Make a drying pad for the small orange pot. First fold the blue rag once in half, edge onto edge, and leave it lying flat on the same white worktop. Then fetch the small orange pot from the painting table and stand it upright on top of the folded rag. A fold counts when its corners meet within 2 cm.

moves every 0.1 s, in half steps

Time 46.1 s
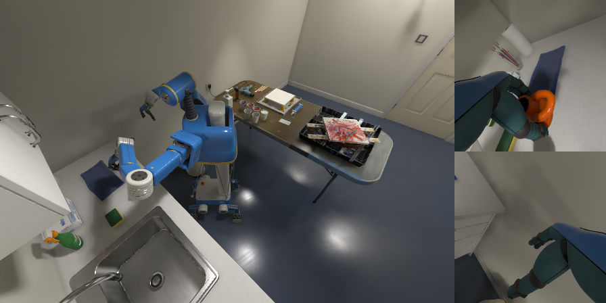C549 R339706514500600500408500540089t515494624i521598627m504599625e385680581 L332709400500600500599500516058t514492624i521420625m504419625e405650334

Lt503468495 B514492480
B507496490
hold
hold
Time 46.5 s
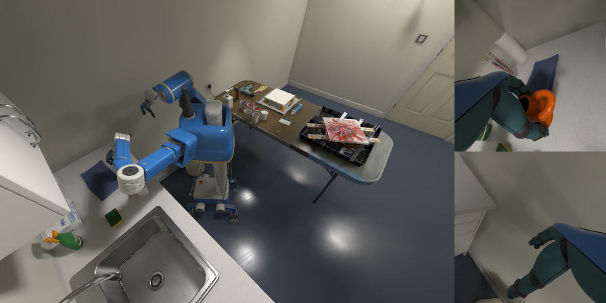C549 R338706521500600500410500543089t515494624i521598627m504599625e385680586 L326709407500600500599500512058t515492625i521420625m504419625e397650338

hold
hold
hold
hold
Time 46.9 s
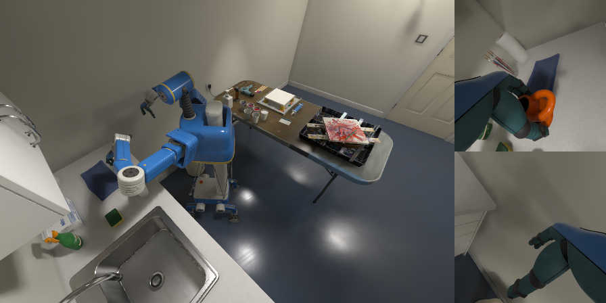C549 R338705520500600500410500543089t515494624i521598627m504599625e385680586 L327709406500600500599500512058t515492625i521420625m504419625e397650338

hold
hold
hold
hold
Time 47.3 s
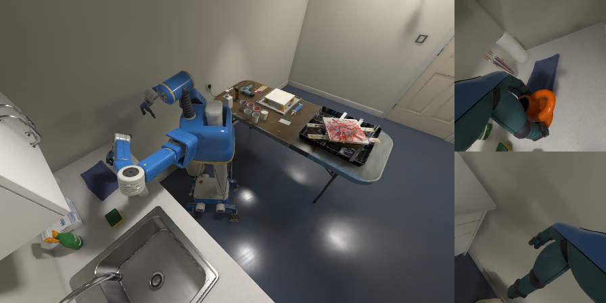C549 R338705520500600500410500543089t515494624i521598627m504599625e385680586 L327709406500600500599500512058t515492625i521420625m504419625e397650338

L482500500500502500500
L460504500
L432510498500506500500
L412516495500508500500
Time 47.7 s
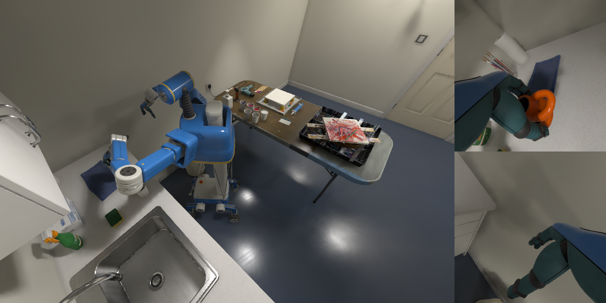C549 R338705520500600500410500543089t515494624i521598627m504599625e385680586 L320710406500600500599500511058t515492625i521420625m504419625e393651340

L398520495500508500500
L392524495500508500500
L392528495500508502500e434510538
L394534495500508502500
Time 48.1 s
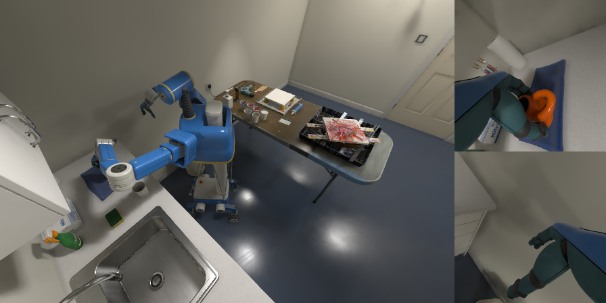C549 R338705520500600500410500543089t515494624i521598627m504599625e385680586 L299715405501600500600499505058t515492625i521420625m504419625e381653345

L402542497500508502500
L410552497500508502500
L424562498500506502500
L440568498500504502500
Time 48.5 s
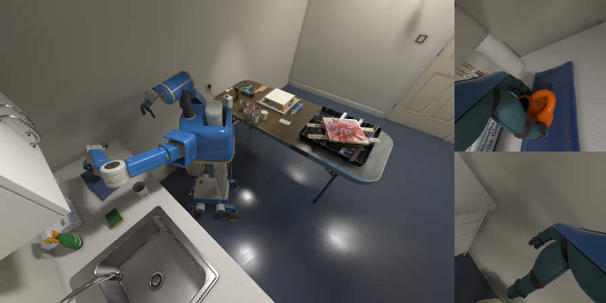C549 R338705520500600500410500543089t515494624i521598627m504599625e385680586 L283724404501600500600499500058t515492625i521420625m504419625e370658352

L460572498
L476568498500502502500e474530518
L490558498
L498542500
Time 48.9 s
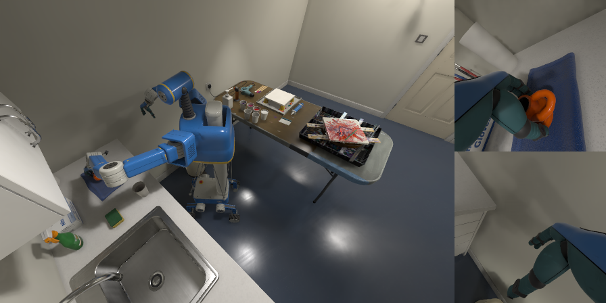C549 R338705520500600500410500543089t515494624i521598627m504599625e385680586 L275738404500600500600500499058t515492625i521420625m504419625e364664356

L504524502
hold
hold
L502496500
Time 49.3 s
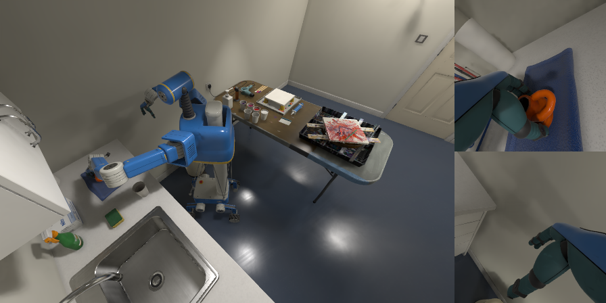C549 R338705520500600500410500543089t515494624i521598627m504599625e385680586 L275743404500600500600500499058t515492625i521420625m504419625e363666356

hold
L502498500
L502502500
L502508500
L502510500
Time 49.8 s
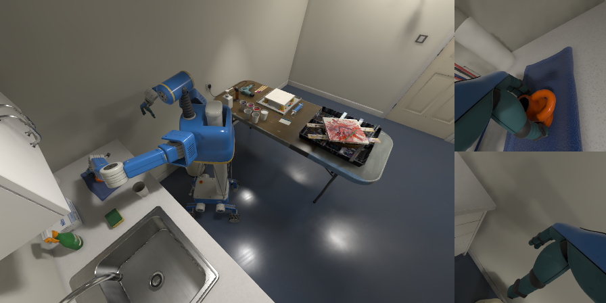C549 R338705520500600500410500543089t515494624i521598627m504599625e385680586 L275744404500600500600500499058t515492625i521420625m504419625e363666356

L504508500
L502508500
L502510500
L502512500
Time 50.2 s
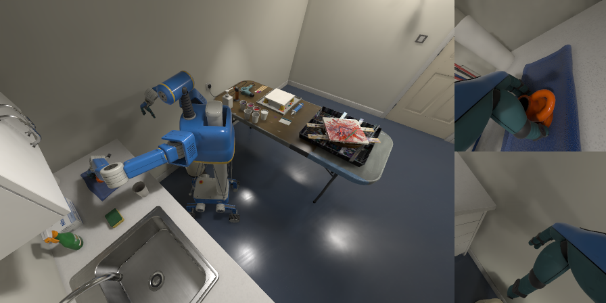C549 R338705520500600500410500543089t515494624i521598627m504599625e385680586 L275746404500600500600500499058t515493625i521420625m504419625e363668356

L502494500
hold
L502496500
hold
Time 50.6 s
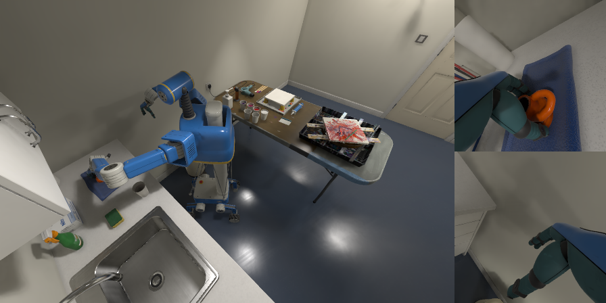C549 R338705520500600500410500543089t515494624i521598627m504599625e385680586 L275745404500600500600500499058t515492625i521420625m504419625e363667356

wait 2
Lt501484499i499510499m501507498
Lt500501500i500501500m500501500
Lt500502500i500498500m500498500
Lt500504500i500496500m500496500
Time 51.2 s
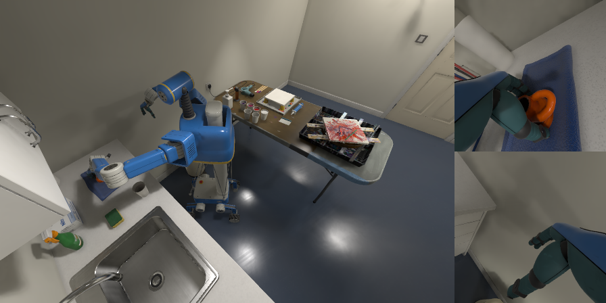C549 R338705520500600500410500543089t515494624i521598627m504599625e385680586 L275745404500600500600500499062t515495624i521419625m504418625e363667356

Lt500508500i500487500m500488500
Lt500513500i500482500m500481500
Lt500509500m500485500
Lt500504500m500492500
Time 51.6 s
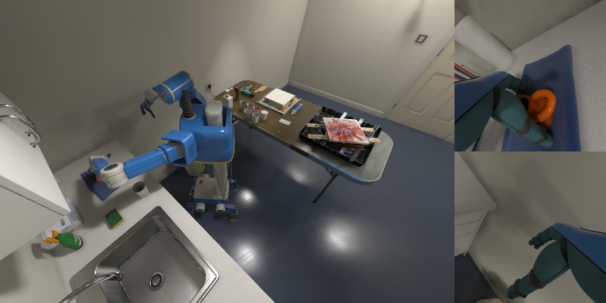C549 R338705520500600500410500543089t515494624i521598627m504599625e385680586 L275745404500600500600500499091t515507624i521401626m504401625e363667356

Lt500499500i500499500m500499500
hold
hold
L502496500
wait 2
L502494500
L502492500
L502480500
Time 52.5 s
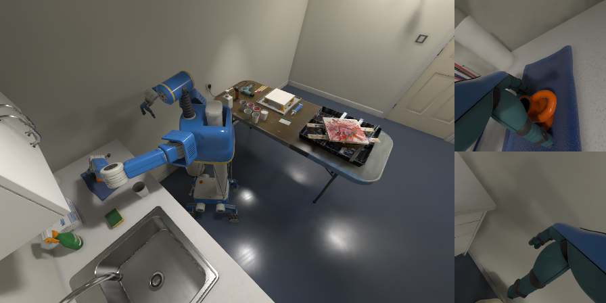C549 R338705520500600500410500543089t515494624i521598627m504599625e385680586 L275745404500600500600500499090t515506625i521401626m504400626e363667356

L502466500
L502446500
L504430500
L504418500
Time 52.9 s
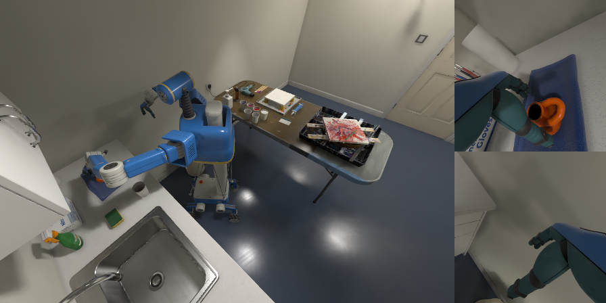C549 R338705520500600500410500543089t515494624i521598627m504599625e385680586 L275734404500600500600500499090t515506625i521401626m504400626e364664355

L506414500e514464498
L518414496e520464492
L536416494e532462482
L560426488
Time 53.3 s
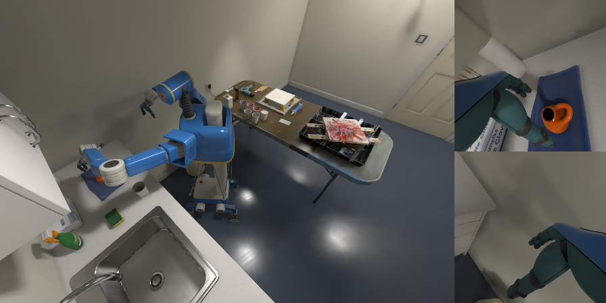C549 R338705520500600500410500543089t515494624i521598627m504599625e385680586 L277721403500600500600500499090t515506625i521401626m504400626e369657353

L584438483
L596452481
L596460481
L580468484
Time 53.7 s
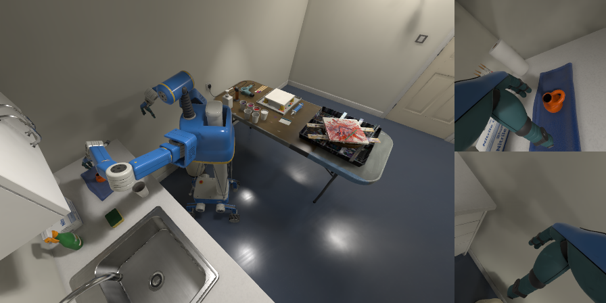C549 R338705520500600500410500543089t515494624i521598627m504599625e385680586 L296710399499600500600501499090t515506625i521401626m504400626e382653344

L560476488
L536484494
L518492498
hold
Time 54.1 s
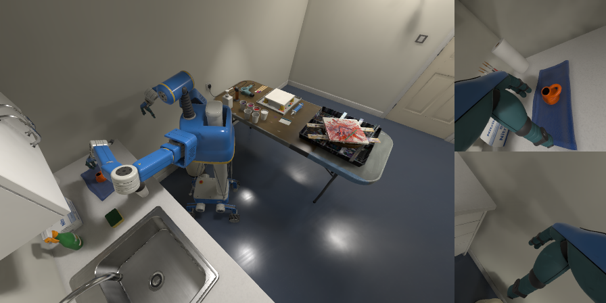C549 R338705520500600500410500543089t515494624i521598627m504599625e385680586 L302708398500600500600500499090t515506625i521401626m504400626e389652341

hold
hold
hold
hold
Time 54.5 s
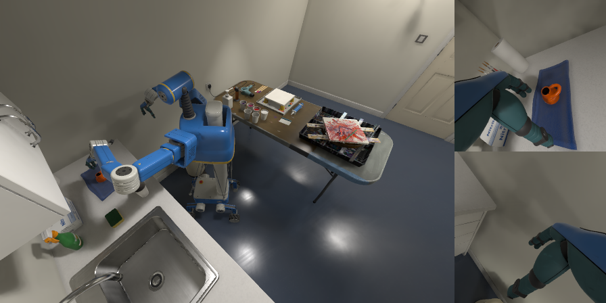C549 R338705520500600500410500543089t515494624i521598627m504599625e385680586 L302708398500600500600500499090t515506625i521401626m504400626e389652341

hold
hold
hold
hold
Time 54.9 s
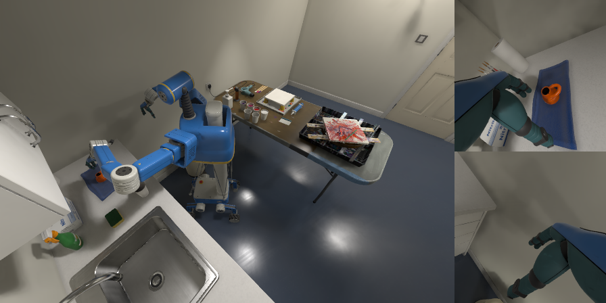C549 R338705520500600500410500543089t515494624i521598627m504599625e385680586 L302708398500600500600500499090t515506625i521401626m504400626e389652341

done
